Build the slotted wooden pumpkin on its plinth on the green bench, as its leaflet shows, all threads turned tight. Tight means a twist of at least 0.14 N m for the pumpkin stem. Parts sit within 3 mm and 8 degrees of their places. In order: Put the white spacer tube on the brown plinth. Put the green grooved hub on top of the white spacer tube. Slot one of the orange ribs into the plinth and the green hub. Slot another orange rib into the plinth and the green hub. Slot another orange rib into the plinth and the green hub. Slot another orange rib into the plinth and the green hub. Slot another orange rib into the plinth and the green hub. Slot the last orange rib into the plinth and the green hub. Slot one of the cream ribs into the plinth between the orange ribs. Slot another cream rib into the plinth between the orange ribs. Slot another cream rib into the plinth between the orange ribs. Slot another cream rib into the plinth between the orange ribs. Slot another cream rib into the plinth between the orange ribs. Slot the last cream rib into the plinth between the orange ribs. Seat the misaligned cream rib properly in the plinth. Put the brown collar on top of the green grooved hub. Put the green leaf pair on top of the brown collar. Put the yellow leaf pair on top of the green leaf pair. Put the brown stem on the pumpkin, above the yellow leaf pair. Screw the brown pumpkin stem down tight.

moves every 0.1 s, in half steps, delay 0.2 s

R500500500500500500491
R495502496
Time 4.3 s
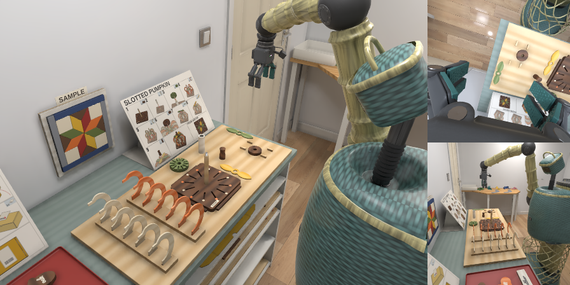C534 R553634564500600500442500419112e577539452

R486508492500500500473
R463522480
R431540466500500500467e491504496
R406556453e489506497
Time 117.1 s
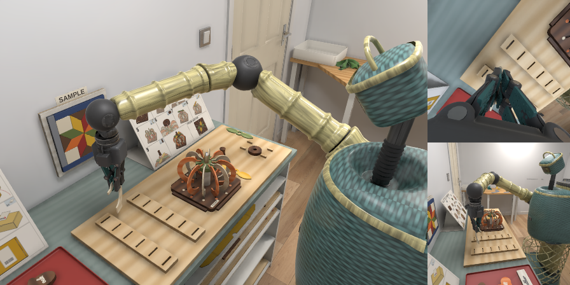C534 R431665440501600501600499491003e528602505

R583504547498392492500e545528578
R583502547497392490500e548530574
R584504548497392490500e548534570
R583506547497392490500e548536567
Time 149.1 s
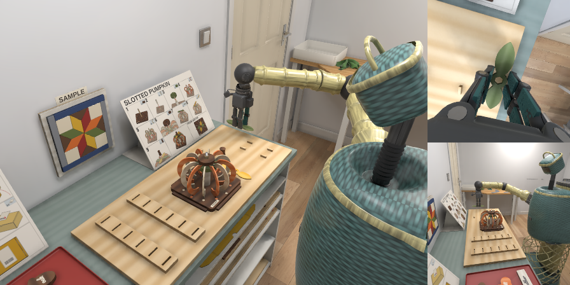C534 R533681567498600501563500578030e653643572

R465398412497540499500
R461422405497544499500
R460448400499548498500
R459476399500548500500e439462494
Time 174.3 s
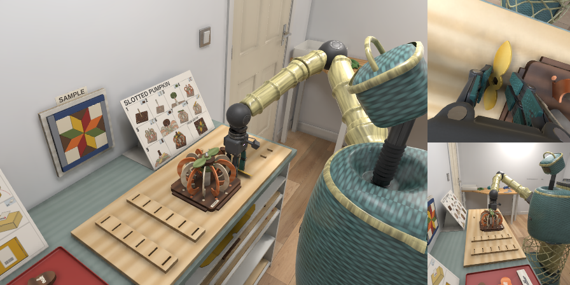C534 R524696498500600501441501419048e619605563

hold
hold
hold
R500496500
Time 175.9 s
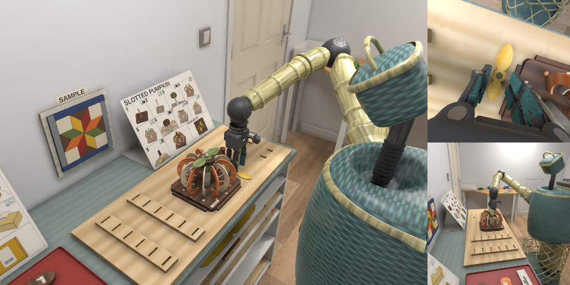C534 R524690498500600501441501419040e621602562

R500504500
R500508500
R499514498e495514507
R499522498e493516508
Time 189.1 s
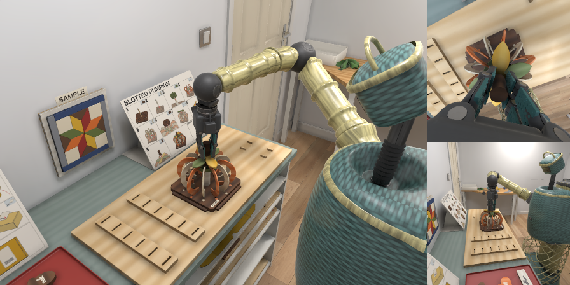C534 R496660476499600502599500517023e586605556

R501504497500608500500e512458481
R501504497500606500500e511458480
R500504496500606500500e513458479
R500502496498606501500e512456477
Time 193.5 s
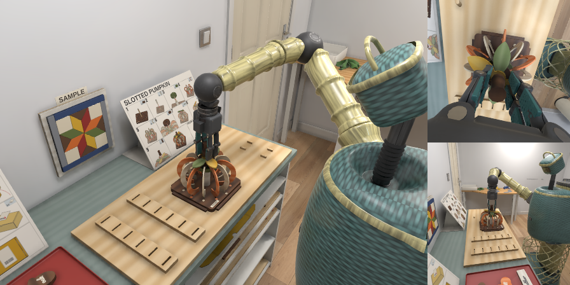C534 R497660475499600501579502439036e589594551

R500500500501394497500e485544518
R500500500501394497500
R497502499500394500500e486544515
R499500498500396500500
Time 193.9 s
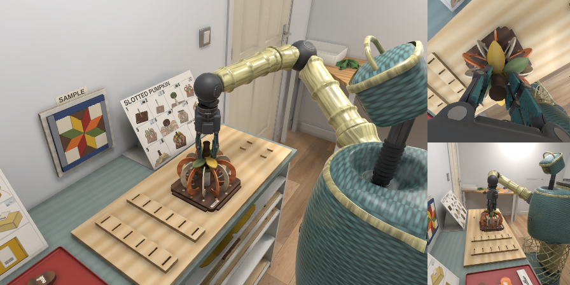C534 R497660475499600502599500515036e586603555

R500502500502398499500e488536512
R500500500502400499500
R501500497501398497500e484538509
R502500499502398499500
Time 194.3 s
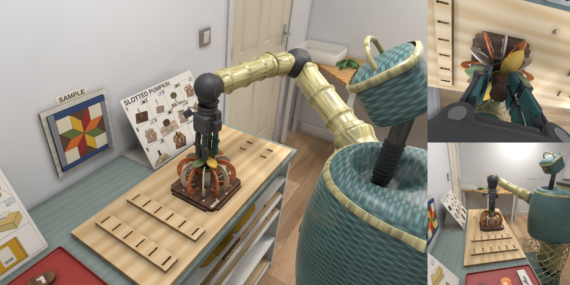C534 R497660475499600502558500581036e584612558

R500502500502400499500e485536506
R499500498502414499500
R499500498499434498464
R500500500499462498500
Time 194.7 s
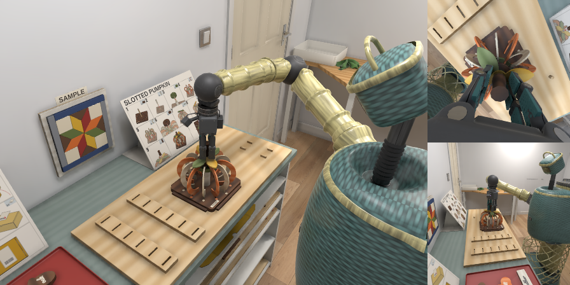C534 R497660475499600502486498599036e581619560

R500500500500488500500
Re496508500
hold
R501500497500500500500
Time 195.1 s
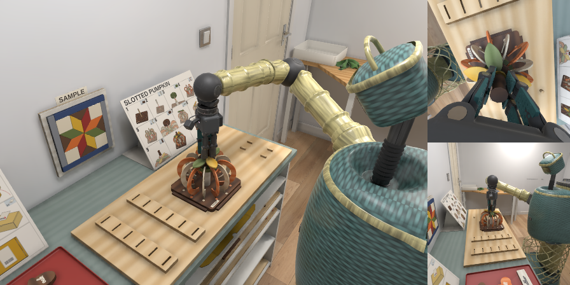C534 R497660476499600501463499593023e580622560

hold
hold
R501500497500524500500
R501500497500550500500
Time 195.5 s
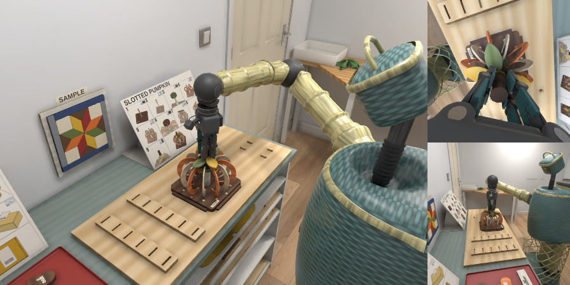C534 R497660476499600501463498593023e579623560

R501500497500574500500e509476495
R501500497500594500500e511472496
R501500497501604502500e509468492
R501500497501604502500
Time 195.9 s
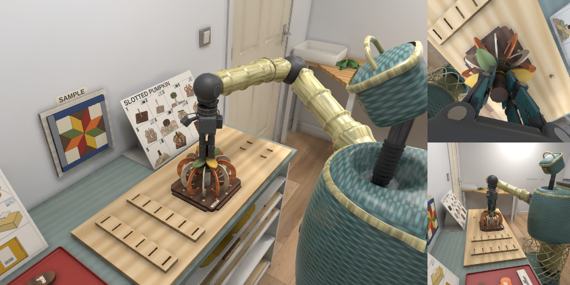C534 R497660476500600501505499600023e581619559

R501500497498604501500e517464493
R501500497499606503500e514466492
R501500497499604503500
R501500497499604503500e514462487
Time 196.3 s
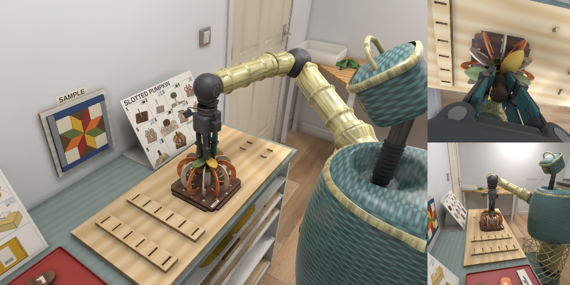C534 R497660476500600501575499566023e583611558

R501500497498604501500
R501500497498604501500e514462485
R501500497501604502500e512464484
R501500497501606502500
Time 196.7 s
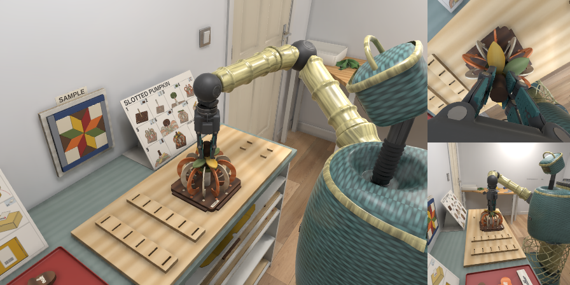C534 R497660476499600501600501494023e586603555

R501500497499606503500e514458480
R501500497501606502500
R501500497500608500500e514454476
R501500497499610503500e514456476
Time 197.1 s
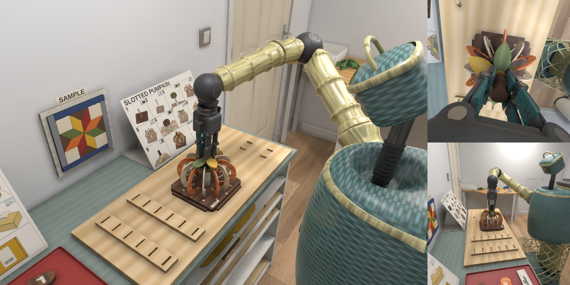C534 R497660476499600501565502424023e589594551

R501500497499608503500
R501500497500608500500e513450467
R501500497500610500500e512452465
R501500497498610501500e513450462
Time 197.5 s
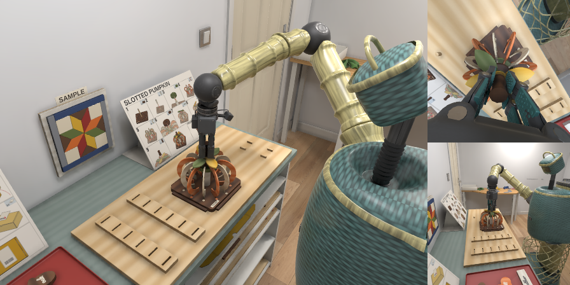C534 R496660476499600501488501401023e592584545

R501500497501608502500e513446458
R501500497501608502500
R501500497498608501500e512444449
R500502496498610501500e510446446
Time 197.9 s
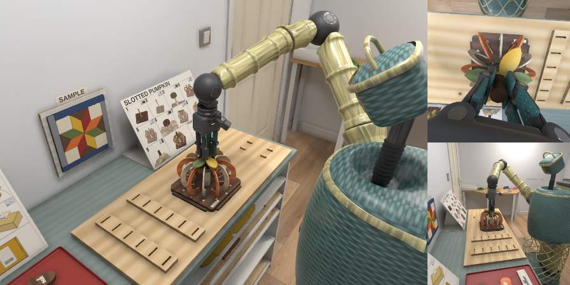C534 R497660476499600502418500442022e595573537

R501502497501600502500e509450444
R501500497501578502500
R501502497501550502513
R501500497500522500500
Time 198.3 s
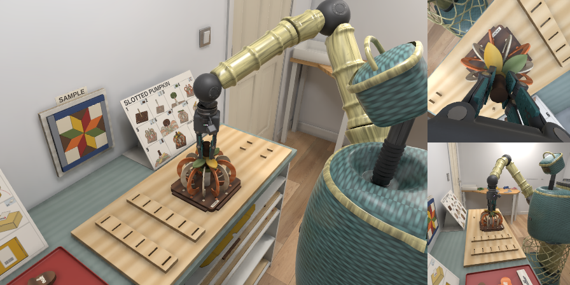C534 R497660476499600501401499515022e597561526

hold
hold
R500500500501500502500
hold
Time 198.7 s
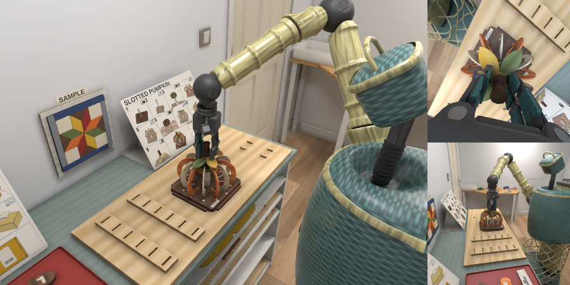C534 R497661475500600501405499531036e598558521

hold
hold
R500500500500478500500e496516521
R500500500500450500500
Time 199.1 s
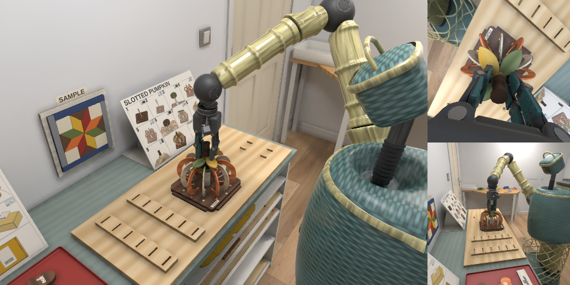C534 R497661475499600502405499531036e598557521

R500502500500422500500e492542549
R500500500502402499500e489554557
R499500498501394497500e487558556
R499500498501392497500e486558552
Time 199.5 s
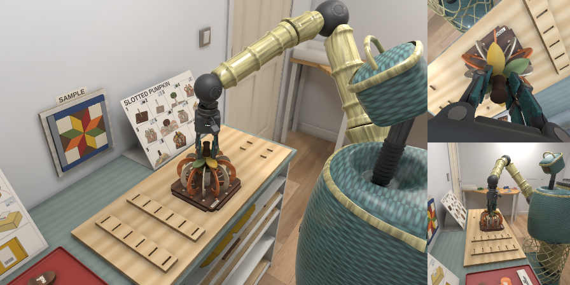C534 R497661475499600501401499486036e597563528

R500500500502392499500
R500500500500392500500e487552542
R501500497501392497500e485556541
R500502500501392497500
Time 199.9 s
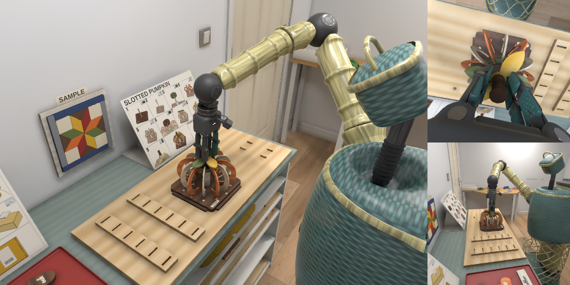C534 R497660475499600502443501418036e595575539

R500502500502392499500e486550531
R500498500500392500500
R500500500499392498500e486548527
R499502498502390499500e484548523
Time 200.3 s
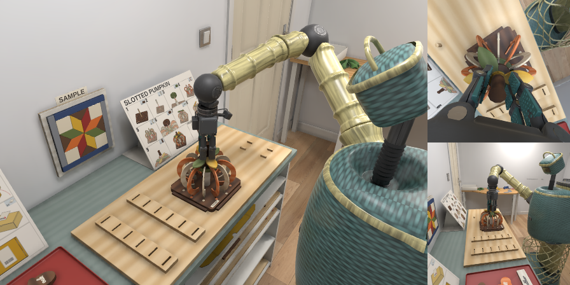C534 R497660475499600502522502403036e592586547

R499502498502394499500
R500500500502396499500e486542520
R500498500500398500500
R500502500501396497500e487542517
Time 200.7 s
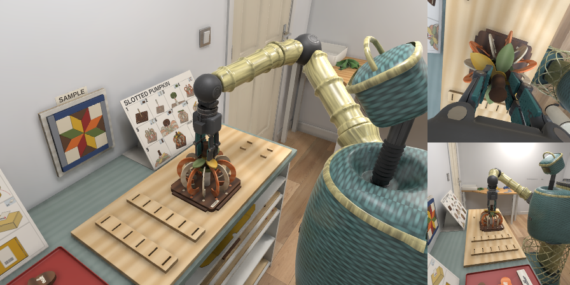C534 R497660475499600502587502450036e589596552

R501500497502396499500
R499500498502398499500e485540514
R500500500502398499500
R500502500499396498500e489538513
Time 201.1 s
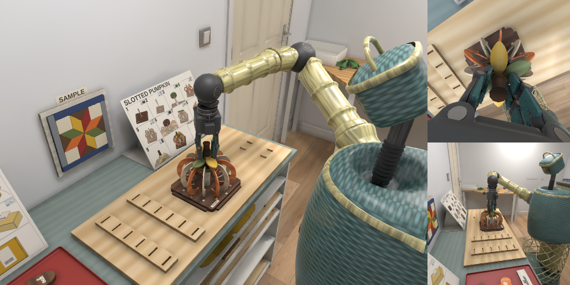C534 R497660475499600502596501527036e586605556

R499500498501396497500e485538511
R499500498502398499500e484538509
R499500498502398499500
R500500500500396500500e488534507
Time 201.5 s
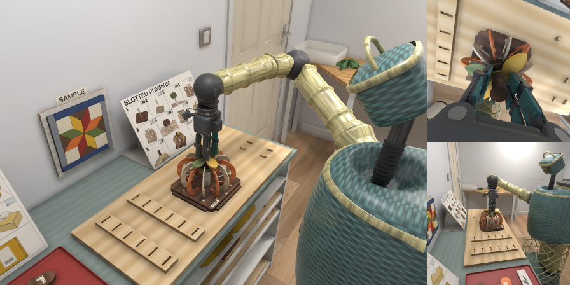C534 R497660475499600502549499587036e583613558

R502500499499406498500
R500502500502426499500e488526503
R499500498502452499464
R499500498500478500500
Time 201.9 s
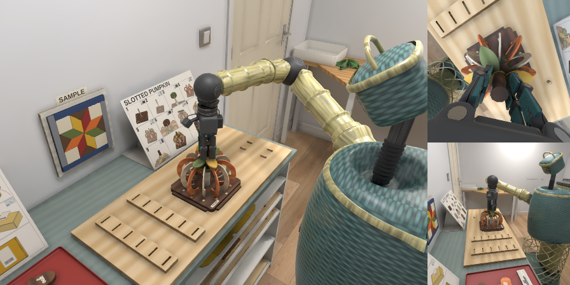C534 R497660476499600501478499598036e580620560

R500500500
hold
hold
hold
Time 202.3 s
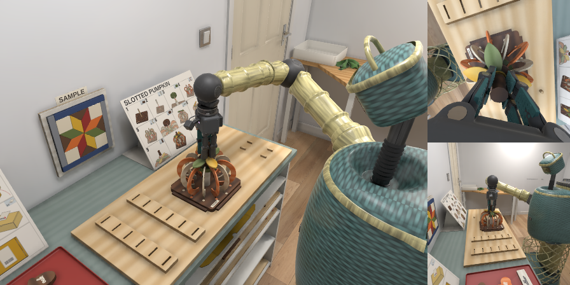C534 R496660476499600501463498593023e579623560

R501500497500524500500
R501500497500550500500e506486499
R501500497500576500500
R501500497498594501500e511472496
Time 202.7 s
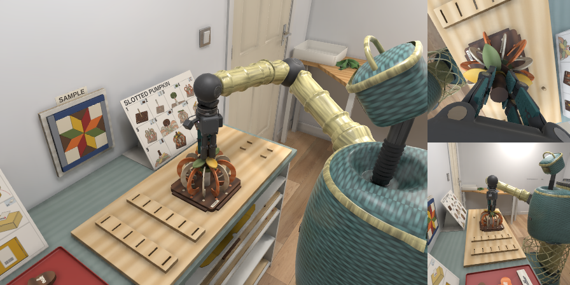C534 R496660476499600502474498597023e580622560

R501500497498602501500
R501500497498604501500e511468491
R501500497501604502500
R501500497499604503500e513466490
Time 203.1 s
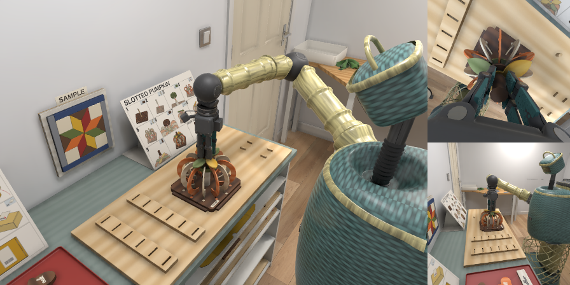C534 R496660476499600501543499590023e582616559

R501500497498604501500
R501500497498604501500e513466490
R501500497501602502500
R501500497501602502500e513462486
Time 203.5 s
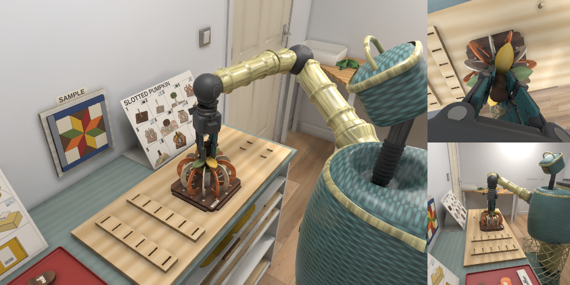C534 R496661476500600501595500532023e585608557

R501500497499604503500
R501500497499604503500e514462485
R501500497501604502500
R501500497500606500500e514458480
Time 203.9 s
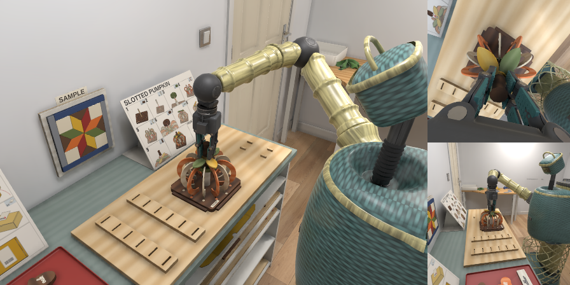C534 R496661476499600501589501455023e588599553

R501500497499608503500
R501500497499608503500e514456476
R501500497500608500500
R501502497500610500500e512452470
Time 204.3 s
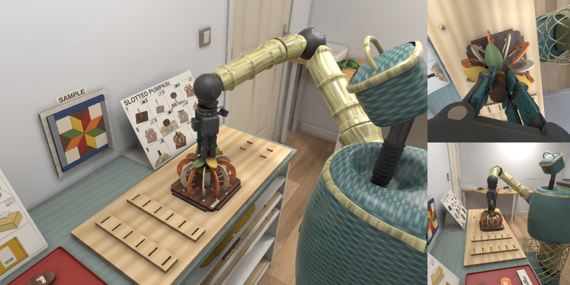C534 R496661476499600501529502404023e591590549

R501500497499608503500
R501502497498608501500e514452464
R501502497500610500500e512450461
R501502497500608500500e511448456
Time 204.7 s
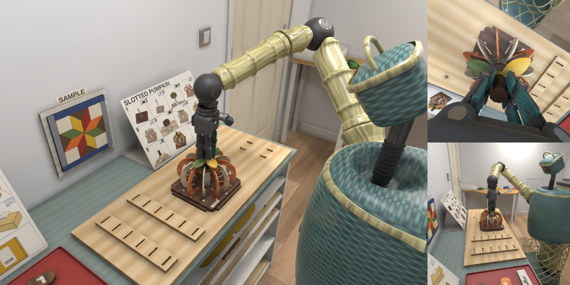C534 R496661476499600501448501414023e594579542

R501502497499608503500e511446452
R501502497499608503500
R501502497500598500500e508448447
R501502497500576500500
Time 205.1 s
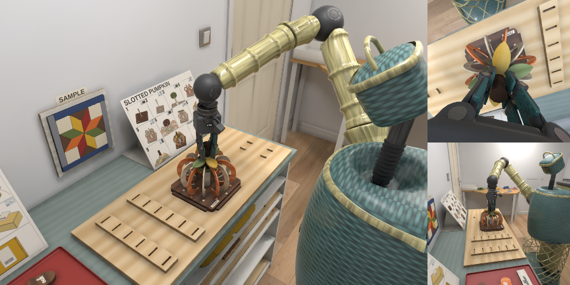C534 R496661476499600501402499481023e596568533

R501502497501550502513e505474469
hold
R501500497500504500500
hold
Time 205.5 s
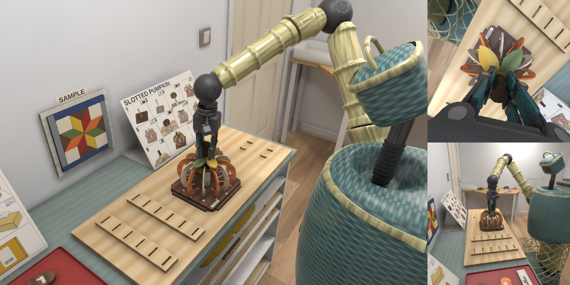C534 R497661476499600502405499530028e598559523

hold
R499500498
hold
hold
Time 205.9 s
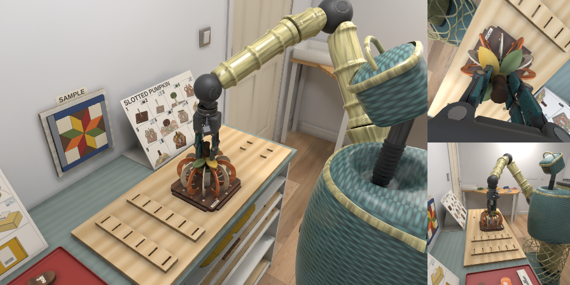C534 R497661475499600501405499531036e598559523

hold
R500500500500478500500
R500500500500450500500e497526530
R500500500502424499500e492542546
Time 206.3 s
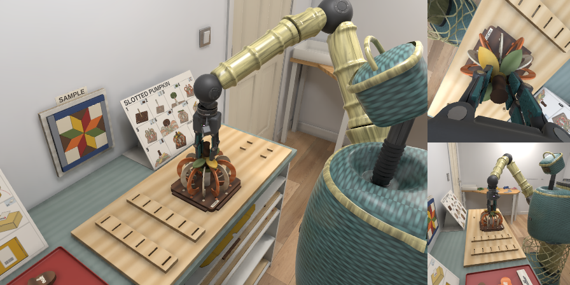C534 R497661475499600502404499528036e598559523

R500500500502402499500
R500500500501394497500e487556554
R500500500501392497500
R500502500500392500500e486556548
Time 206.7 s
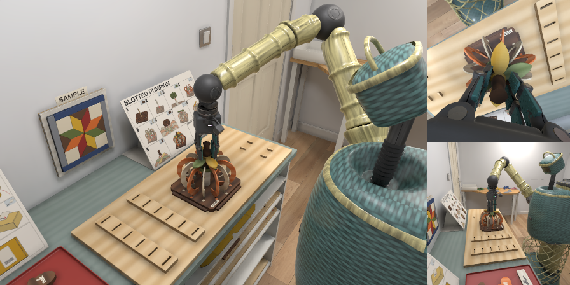C534 R497661475499600502406500466036e596567531

R499500498500392500500e487556545
R500500500502392499500e485554539
R500502500501392497500
R499502498501390497500e485548530
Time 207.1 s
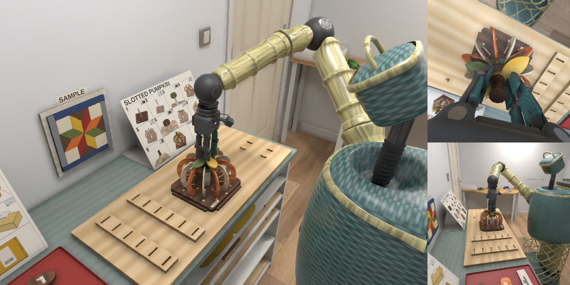C534 R497661475499600502461501408036e594579542

R499500498502392499500e485550530
R500500500500392500500
R502500499499392498500e488544523
R502500499502394499500e484546521
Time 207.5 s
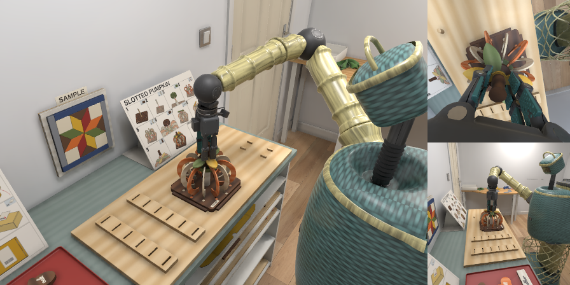C534 R496661475499600502542502409036e590590549

R500500500502396499500
R500500500502398499500e486540515
R499500498502398499500
R499502498499396498500e486542515
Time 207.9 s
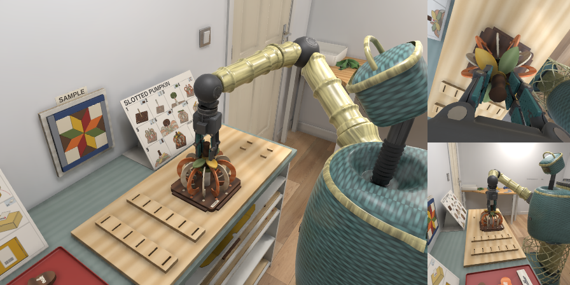C534 R497661475499600502595501468036e588599553

R499500498499396498500
R500500500502398499500e486538513
R500500500502398499500
R500502500502396499500e487538510
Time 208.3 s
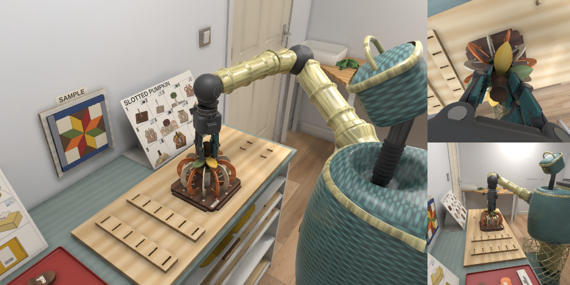C534 R497661475499600501589500545036e585608557

R499500498500396500500
R499500498500398500500e486536508
R500500500502398499500e485534506
R502502499502406499500e487532505
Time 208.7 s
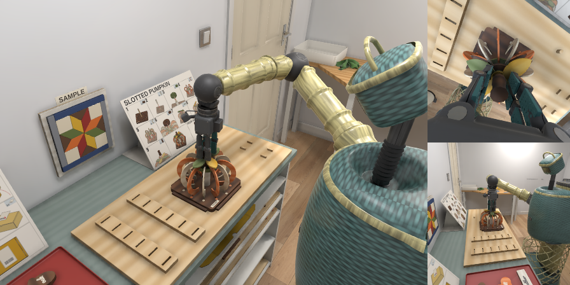C534 R496661475499600501531499595036e582616559

R502500499502426499500
R500498500502450499464
R499500498499478498500e493512500
hold
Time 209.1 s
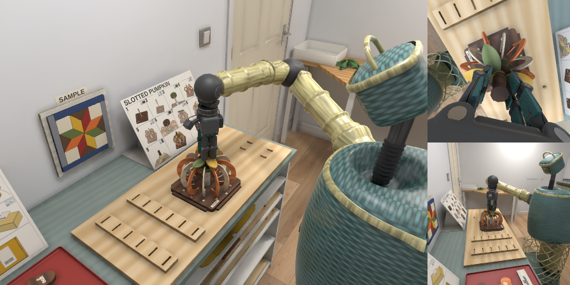C534 R497661475499600502468498595035e580622560

hold
hold
hold
R501502497500524500500
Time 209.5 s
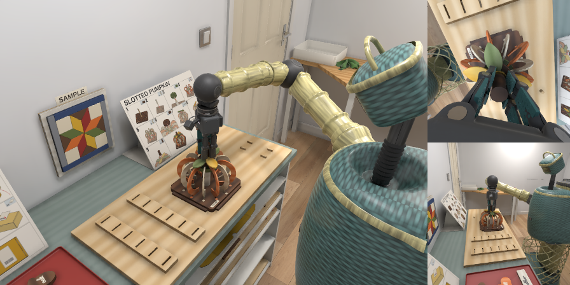C534 R496661475499600501463499593023e579624560

R501502497500550500500e506484499
R501502497500576500500
R501502497500594500500e510470494
R501502497501602502500e513470495
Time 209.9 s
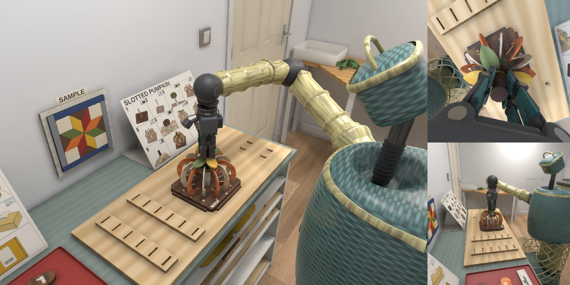C534 R496661475499600501487499599023e580622560

R501502497499604503500e515468494
R502502499498606501500e514466492
R502502499500606500500e514464492
R501502497500604500500
